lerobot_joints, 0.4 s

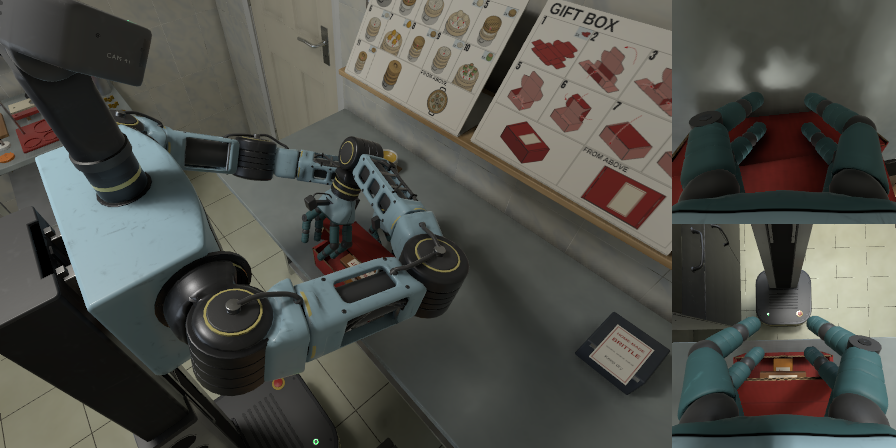R joints 76 16 -88 90 107 -97 -14, 328 1 1030, -53 0 -85, 1 100 0, 45, tips 18 -31 131, 19 30 131, -19 30 131, -19 -30 131. L joints 57 0 -70 42 61 -71 127, 545 0 855, 0 -17 -98, -1 -98 17, 40, tips 18 28 131, 19 -28 131, -19 -28 131, -19 28 132. Torso joints 810. Base. Camera 68 -475 1703, 36 56 -75, 80 -60 -6
{"right_j1.pos": 75.8, "right_j2.pos": 16.0, "right_j3.pos": -87.8, "right_j4.pos": 90.3, "right_j5.pos": 107.4, "right_j6.pos": -96.6, "right_j7.pos": -14.0, "right_grip.pos": 40, "right_thumb_x.pos": 18.5, "right_thumb_y.pos": -30.7, "right_thumb_z.pos": 130.8, "right_index_x.pos": 18.6, "right_index_y.pos": 30.3, "right_index_z.pos": 131.2, "right_middle_x.pos": -18.6, "right_middle_y.pos": 30.5, "right_middle_z.pos": 130.6, "right_ring_x.pos": -18.6, "right_ring_y.pos": -30.4, "right_ring_z.pos": 131.0, "left_j1.pos": 56.6, "left_j2.pos": 0.0, "left_j3.pos": -69.8, "left_j4.pos": 42.0, "left_j5.pos": 61.5, "left_j6.pos": -71.3, "left_j7.pos": 127.4, "left_grip.pos": 35, "left_thumb_x.pos": 18.3, "left_thumb_y.pos": 27.9, "left_thumb_z.pos": 131.0, "left_index_x.pos": 18.6, "left_index_y.pos": -27.9, "left_index_z.pos": 131.2, "left_middle_x.pos": -18.6, "left_middle_y.pos": -27.9, "left_middle_z.pos": 131.5, "left_ring_x.pos": -18.6, "left_ring_y.pos": 28.0, "left_ring_z.pos": 131.5, "t1.pos": 810.3, "forward.pos": 0.0, "left.pos": 0.0, "turn_left.pos": 0.0}

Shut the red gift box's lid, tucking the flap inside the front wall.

{"right_j1.pos": 74.4, "right_j2.pos": 16.5, "right_j3.pos": -90.7, "right_j4.pos": 91.5, "right_j5.pos": 103.9, "right_j6.pos": -92.5, "right_j7.pos": -14.2, "right_grip.pos": 40, "right_thumb_x.pos": 18.5, "right_thumb_y.pos": -30.8, "right_thumb_z.pos": 130.7, "right_index_x.pos": 18.6, "right_index_y.pos": 30.4, "right_index_z.pos": 131.2, "right_middle_x.pos": -18.6, "right_middle_y.pos": 30.6, "right_middle_z.pos": 131.5, "right_ring_x.pos": -18.6, "right_ring_y.pos": -30.9, "right_ring_z.pos": 130.9, "left_j1.pos": 56.8, "left_j2.pos": -0.6, "left_j3.pos": -69.7, "left_j4.pos": 40.7, "left_j5.pos": 61.7, "left_j6.pos": -71.1, "left_j7.pos": 126.6, "left_grip.pos": 35, "left_thumb_x.pos": 18.3, "left_thumb_y.pos": 27.6, "left_thumb_z.pos": 131.0, "left_index_x.pos": 18.6, "left_index_y.pos": -28.0, "left_index_z.pos": 131.2, "left_middle_x.pos": -18.6, "left_middle_y.pos": -28.0, "left_middle_z.pos": 131.4, "left_ring_x.pos": -18.6, "left_ring_y.pos": 28.1, "left_ring_z.pos": 131.4, "t1.pos": 809.8, "forward.pos": -0.1, "left.pos": 0.0, "turn_left.pos": 0.0}
